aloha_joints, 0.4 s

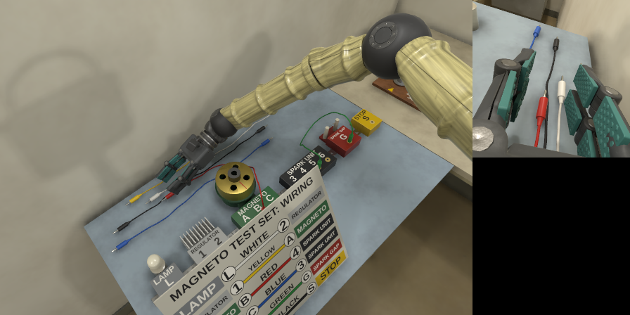R joints 95 29 40 72 31 -49 53, 887 -79 852, 8 92 -38, 100 -9 0, 44. Torso joints 691. Camera 371 102 1626, 45 -38 -81, -71 -70 -7
[1.658, 0.506, 0.706, 1.249, 0.536, -0.847, 0.925, 0.39, 0.691]

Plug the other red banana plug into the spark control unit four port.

[1.622, 0.490, 0.711, 1.208, 0.539, -0.860, 0.914, 0.18, 0.691]
